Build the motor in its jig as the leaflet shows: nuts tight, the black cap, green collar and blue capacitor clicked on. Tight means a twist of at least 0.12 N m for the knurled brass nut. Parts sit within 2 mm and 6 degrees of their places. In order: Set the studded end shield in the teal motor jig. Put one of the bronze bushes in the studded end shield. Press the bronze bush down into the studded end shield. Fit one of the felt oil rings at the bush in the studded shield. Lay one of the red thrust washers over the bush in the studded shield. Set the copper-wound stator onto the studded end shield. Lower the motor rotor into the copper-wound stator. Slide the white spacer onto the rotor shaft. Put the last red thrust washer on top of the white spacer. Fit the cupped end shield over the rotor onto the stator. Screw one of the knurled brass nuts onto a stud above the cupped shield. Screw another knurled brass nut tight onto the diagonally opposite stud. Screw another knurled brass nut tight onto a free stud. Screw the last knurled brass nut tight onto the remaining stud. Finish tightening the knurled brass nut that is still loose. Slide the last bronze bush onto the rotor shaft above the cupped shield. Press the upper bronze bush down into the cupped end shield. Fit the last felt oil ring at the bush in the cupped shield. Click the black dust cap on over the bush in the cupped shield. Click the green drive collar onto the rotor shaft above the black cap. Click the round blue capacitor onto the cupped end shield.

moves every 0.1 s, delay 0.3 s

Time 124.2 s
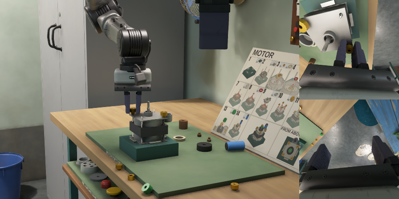C512 R521522426500600500490500401094e462480369 L487579557500600499400500507016e462516634

L500501500500557499500
L500501500500557499500
L500501500500558499500
L500501500500558499500
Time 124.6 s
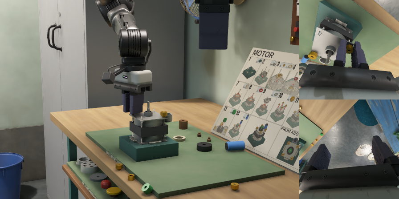C512 R521522426500600500490500401094e462480369 L487579557500600499439500579016e472511635

L499501500500557500500
L499501500500557500500
L499501500500554500500
L499501500500534500500
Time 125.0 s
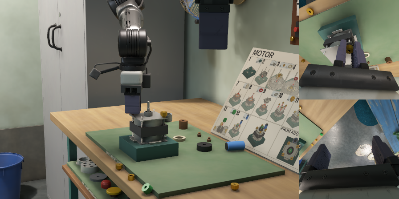C512 R521522426500600500490500401094e462480369 L487579557500600499518501598016e480507634

L499501500500513500500
hold
hold
L499501500500499500510
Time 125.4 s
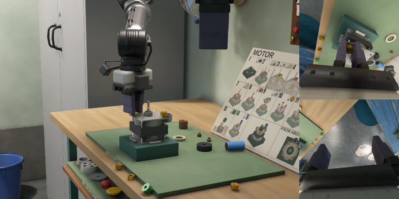C512 R521522426500600500490500401094e462480369 L487579557500600499578501562016e487503633

L499501500500500500507
hold
L500501500500496500500
L501500499500476500500
L500499500500455500500
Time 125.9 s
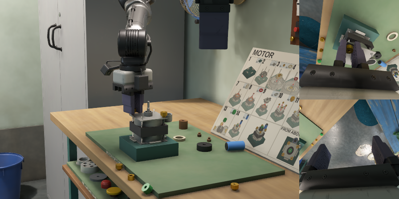C512 R521522426500600500490500401094e462480369 L487580557500600500579501561023e487503633

L499500500500445500500
L500500500500443500500
L501500500500443500500
L500500500500443500500
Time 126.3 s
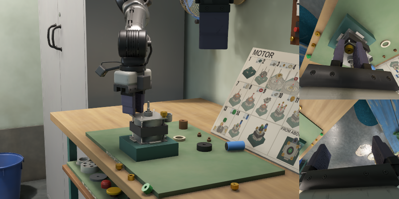C512 R521522426500600500490500401094e462480369 L487580557500600500546501589023e482506634

L499500500500443500500
L500500500500443500500
L500500500500443500500
L500500500500443500500
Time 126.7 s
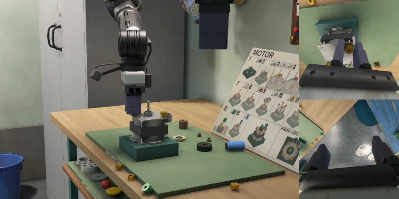C512 R521522426500600500490500401094e462480369 L487580557500600499465501594023e473510635

L500500500500443501500
L500500500500443501500
L500500499500443500500
L500501500500443500500
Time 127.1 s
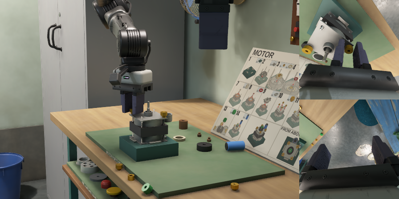C512 R521522426500600500490500401094e462480369 L487580557500600499411501547023e467514634

L500501500500443500500
L500500500500443500500
L500500499500443500500
L500500500500443501500
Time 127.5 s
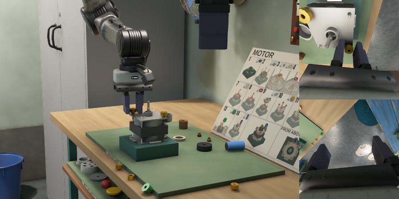C512 R521522426500600500490500401094e462480369 L487580557500600499410500456023e454521632

L500500500500443501500
L500500500500443500500
L500500500500443500500
L500500500500443500500
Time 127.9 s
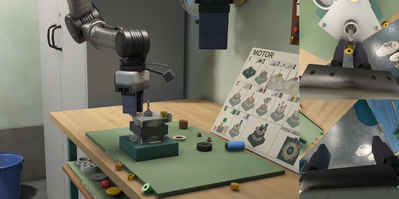C512 R521522426500600500490500401094e462480369 L487580557500600499463499407023e445525627

L500500500501443500500
L500500499501443500500
L500500499500443500500e468512457
L500500500500443500500
